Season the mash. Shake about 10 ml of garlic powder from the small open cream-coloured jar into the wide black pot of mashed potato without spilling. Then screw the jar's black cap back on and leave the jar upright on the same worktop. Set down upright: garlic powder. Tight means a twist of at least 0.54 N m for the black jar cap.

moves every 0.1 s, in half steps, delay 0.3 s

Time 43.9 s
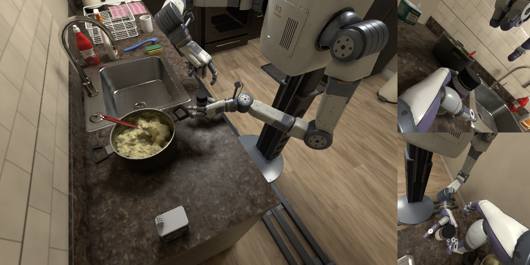C552 R499608403500600500589500454084t515497624i524596626m507596626r490540566l479539560e480567491 L492645407416513552553504585093t515507624i521399626m504399625r488398622l473403606e615649363

L551492470
L551484470
L552474471
L550462472
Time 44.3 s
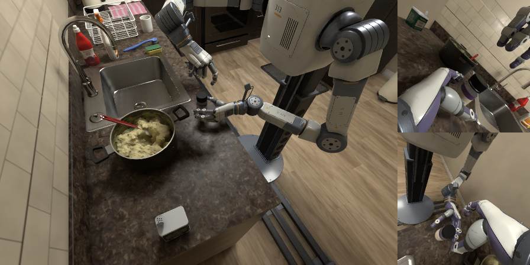C552 R500608403500600500589500454084t515497624i524596626m507596626r490540566l479539560e480567491 L502644401416513552553505585093t515507624i521399626m504399625r488398622l473403606e625646357

L547458473
L535464481e525478468
L523476488
L510488493
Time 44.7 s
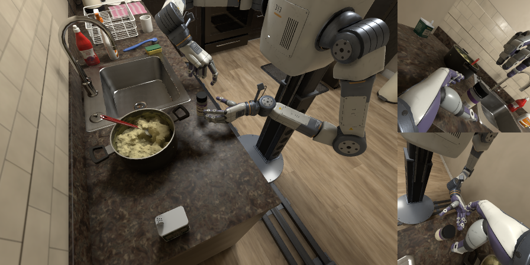C552 R500608403500600500589500454084t515497624i524596626m507596626r490540566l479539560e480567491 L512639395416513552553504585093t515507624i521399626m504399625r488398622l473403606e635641350

hold
hold
hold
hold
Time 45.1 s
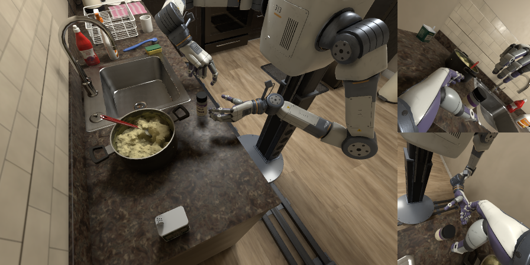C552 R500609403500600500589500454084t515497624i524596626m507596626r490540566l479539560e480567491 L517634393416513552553504585093t515507624i521399626m504399625r488398622l473403606e639637345

hold
hold
hold
hold
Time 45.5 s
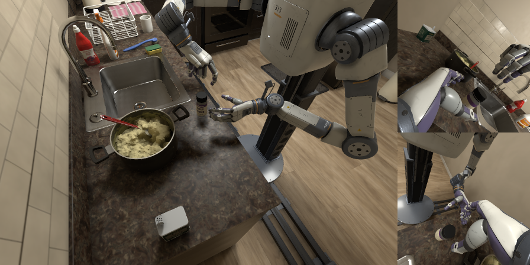C552 R500608403500600500589500454084t515497624i524596626m507596626r490540566l479539560e480567491 L516634393416513552553504585093t515507624i521399626m504399625r488398622l473403606e639638346

hold
hold
hold
hold
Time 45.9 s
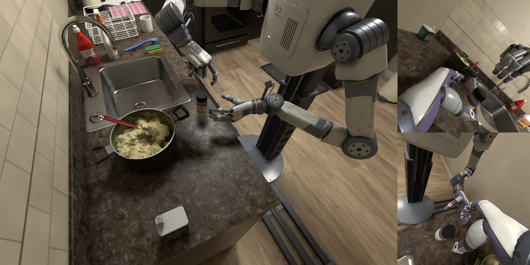C552 R500608403500600500589500454084t515497624i524596626m507596626r490540566l479539560e480567491 L516634393416513552553504585093t515507624i521399626m504399625r488398622l473403606e639638346

done
